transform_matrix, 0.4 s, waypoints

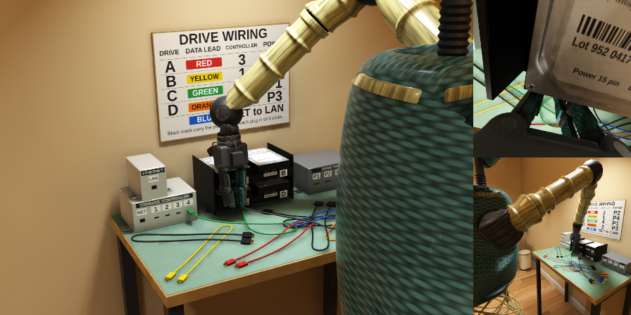R 721 -23 59, -15 2 -99, -10 -100 0, 23. Base. Camera -494 692 619, 82 -49 -30, -52 -85 -3
matrix: 0.983 -0.096 -0.155 0.721 -0.094 -0.995 0.020 -0.023 -0.156 -0.005 -0.988 0.059; gripper: 0.023
base: 0.000 0.000 0.000

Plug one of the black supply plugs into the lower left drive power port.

matrix: 0.983 -0.096 -0.155 0.722 -0.094 -0.995 0.020 -0.022 -0.156 -0.005 -0.988 0.059; gripper: 0.014
